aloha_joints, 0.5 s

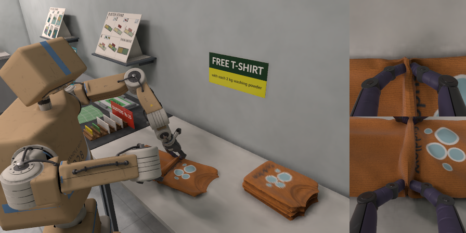R joints 89 -8 -120 104 -29 -51 -134, 366 112 820, 51 54 -66, 73 -69 0, 3, tips 0 -11 144, 0 9 144. L joints 105 3 -131 88 -69 -8 -49, 482 233 822, 33 34 -88, 73 -69 0, 1, tips 0 10 144, 0 -8 144. Torso joints 451. Base. Camera 322 -848 1579, 12 89 -44, 99 -16 -5
[1.837, 0.053, -2.289, 1.545, -1.199, -0.131, -0.853, 0.01, 0.000, 0.010, 0.144, 0.000, -0.008, 0.144, 1.550, -0.136, -2.100, 1.809, -0.510, -0.882, -2.347, 0.02, 0.000, -0.011, 0.144, 0.000, 0.009, 0.144, 0.451, 0.000, 0.000, 0.000]

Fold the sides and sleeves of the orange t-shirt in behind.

[1.901, 0.072, -2.255, 1.592, -1.237, -0.093, -0.849, 0.00, 0.000, -0.014, 0.131, 0.000, 0.025, 0.123, 1.600, -0.124, -2.011, 1.862, -0.652, -0.868, -2.254, 0.00, 0.000, 0.013, 0.131, 0.000, -0.024, 0.123, 0.452, 0.000, 0.000, -0.001]
